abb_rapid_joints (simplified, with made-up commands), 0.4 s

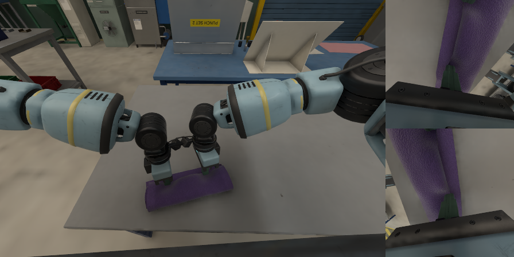R joints 129 17 -116 103 107 -70 -25, 412 -58 23, -21 -6 -98, 95 23 -21, 0. L joints 130 23 -117 114 103 -63 5, 382 72 24, -19 -5 -98, -96 -21 20, 0. Torso joints 377. Base. Head -3 48. Camera 202 -4 477, 67 -3 -74, -5 -100 0
T_ROB_R: MoveAbsJ [129.2,16.5,-116.2,103.1,106.9,-70.4,-24.7], v10, fine, tool0;
T_ROB_R: g_MoveTo 0.0;
T_ROB_L: MoveAbsJ [130.4,23.3,-117.2,113.7,103.2,-63.5,4.8], v10, fine, tool0;
T_ROB_L: g_MoveTo 0.0;
Set_torso [377.1];
Set_base [0.0,0.0,0.0];
Set_head [-3.0,48.1];

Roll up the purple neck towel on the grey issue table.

T_ROB_R: MoveAbsJ [130.0,16.7,-115.3,102.9,107.7,-71.5,-25.0], v30, fine, tool0;
T_ROB_R: g_MoveTo 4.1;
T_ROB_L: MoveAbsJ [131.1,23.6,-116.6,113.6,103.9,-64.4,4.4], v30, fine, tool0;
T_ROB_L: g_MoveTo 1.7;
Set_base [0.1,0.0,0.0];
